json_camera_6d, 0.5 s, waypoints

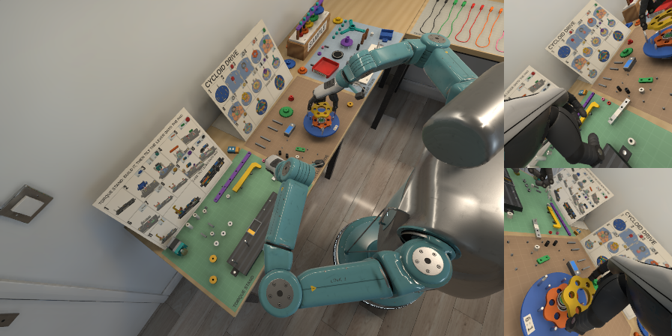R 272 -233 1004, 13 46 88, -98 -7 18, 53, tips 15 1 125, 15 93 126, 6 45 62. L 89 28 878, 13 47 87, 62 65 -44, 22, tips 17 -21 107, 17 -72 108, 6 -43 75. Base. Camera 916, -13 -47 -87
{"right": {"position": [0.272, -0.233, 1.004], "rotation": [-0.139, 0.886, -0.443, -0.982, -0.065, 0.177], "gripper": 0.053, "thumb": [0.015, 0.001, 0.125], "index": [0.015, 0.093, 0.126], "middle": [0.006, 0.045, 0.062]}, "left": {"position": [0.089, 0.028, 0.878], "rotation": [0.774, -0.599, 0.206, 0.620, 0.650, -0.440], "gripper": 0.022, "thumb": [0.017, -0.021, 0.107], "index": [0.017, -0.072, 0.108], "middle": [0.006, -0.043, 0.075]}, "base": [0.000, 0.000, 0.000]}

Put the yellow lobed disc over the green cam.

{"right": {"position": [0.276, -0.205, 1.019], "rotation": [-0.116, 0.882, -0.457, -0.985, -0.044, 0.165], "gripper": 0.038, "thumb": [0.015, 0.012, 0.125], "index": [0.015, 0.081, 0.126], "middle": [0.006, 0.045, 0.062]}, "left": {"position": [0.089, 0.027, 0.879], "rotation": [0.774, -0.599, 0.206, 0.620, 0.650, -0.440], "gripper": 0.022, "thumb": [0.016, -0.021, 0.107], "index": [0.016, -0.072, 0.108], "middle": [0.006, -0.043, 0.074]}, "base": [0.000, 0.000, 0.000]}
